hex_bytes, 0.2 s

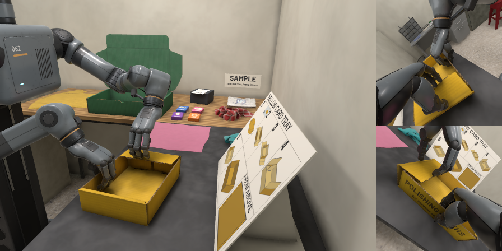R -244 413 633, 0 100 0, 99 0 -16, 0, tips 17 42 123, 24 56 124, 6 54 125, -13 52 120. L -142 358 727, 0 100 2, 30 -2 96, 44, tips 17 -17 123, 27 -79 124, 6 -76 125, -15 -78 121. Base. Camera 444, 0 35 93, 100 -1 0

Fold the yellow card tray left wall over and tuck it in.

800800800800800800FED8008008008017F47FE80080080080080080080282780480080080060A8008108008077D57FF8007E0800800800800800800800
